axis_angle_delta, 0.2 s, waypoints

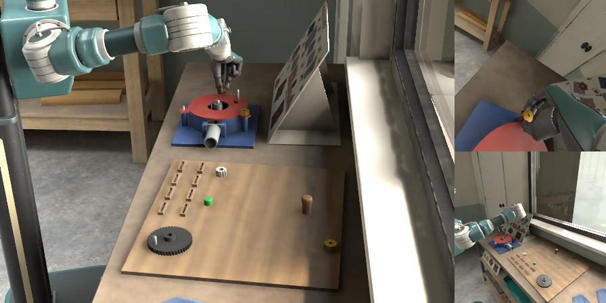R 514 90 73, -1 0 -100, 51 86 0, 17, tips 15 30 124, 24 63 126, 6 62 125, -10 42 56, -22 42 51. Base. Camera 152 -1812 906, 17 86 -47, 98 -21 -3

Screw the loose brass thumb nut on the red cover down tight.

position: 0.0 0.0 0.0; rotation: -0.03 0.01 -1.00 18.5; gripper: 0.2; thumb: 0.2 1.2 -0.4; index: -0.2 -1.0 -0.3; middle: 0.0 -0.6 -0.2; ring: -0.1 0.1 -0.1; little: 0.0 0.0 0.0
base: 0.0 0.0 0.0
